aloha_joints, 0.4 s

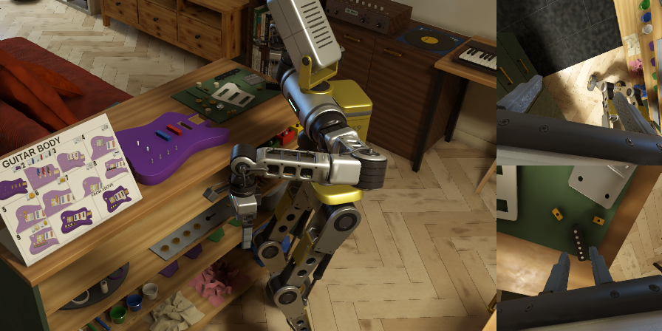R joints 100 145 -92 90 -99 94 -32, -35 -657 84, 0 0 -100, -41 -91 0, 31. L joints -15 111 23 99 111 -93 17, 379 432 236, 0 0 -100, 0 -100 0, 110. Torso joints 424. Base. Camera 648 1440 1189, -22 -78 -59, -97 24 4
[-0.268, 1.944, 0.398, 1.731, 1.942, -1.616, 0.293, 1.00, 1.752, 2.538, -1.602, 1.567, -1.723, 1.642, -0.553, 0.28, 0.424, 0.000, 0.000, 0.000]

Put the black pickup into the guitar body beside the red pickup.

[-0.268, 1.944, 0.398, 1.730, 1.943, -1.617, 0.293, 1.00, 1.800, 2.537, -1.697, 1.547, -1.762, 1.572, -0.566, 0.28, 0.424, 0.000, 0.000, 0.000]
